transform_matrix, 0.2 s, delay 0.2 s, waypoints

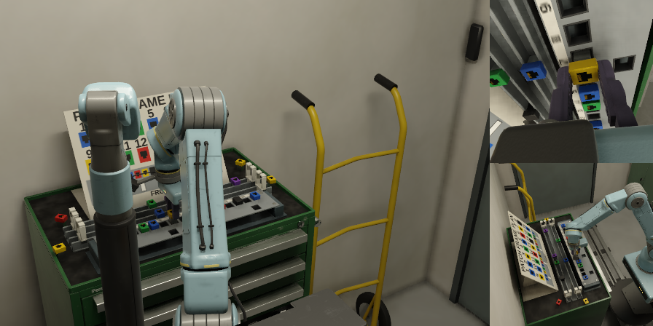R 526 -133 71, -1 -1 -100, -100 0 1, 25. Base. Camera -705 373 886, 77 -45 -46, -50 -87 1
matrix: -0.004 -1.000 -0.007 0.526 -1.000 0.004 -0.007 -0.133 0.007 0.007 -1.000 0.071; gripper: 0.025
base: 0.000 0.000 0.000

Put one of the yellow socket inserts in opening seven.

matrix: 0.000 -1.000 -0.006 0.526 -1.000 0.000 0.001 -0.134 -0.001 0.006 -1.000 0.057; gripper: 0.000
